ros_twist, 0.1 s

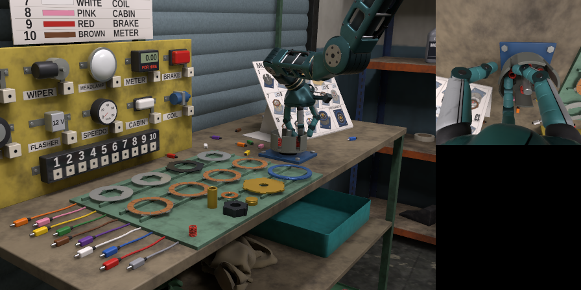R 439 -240 65, -4 -8 -100, 50 86 -9, 26, tips 0 -31 152, 15 9 155, -14 8 155. Base. Camera -205 1055 414, 57 -78 -26, -80 -60 1

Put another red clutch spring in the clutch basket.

twist: {linear: {x: 0.000, y: 0.000, z: -0.008}, angular: {x: 0.00, y: 0.00, z: 0.00}}
gripper: {position: 0.011}
thumb: {thumb_x: 0.000, thumb_y: 0.000, thumb_z: 0.000}
index: {index_x: 0.000, index_y: 0.000, index_z: 0.000}
middle: {middle_x: 0.000, middle_y: 0.000, middle_z: 0.000}
cmd_vel: {linear: {x: 0.000, y: 0.000}, angular: {z: 0.00}}
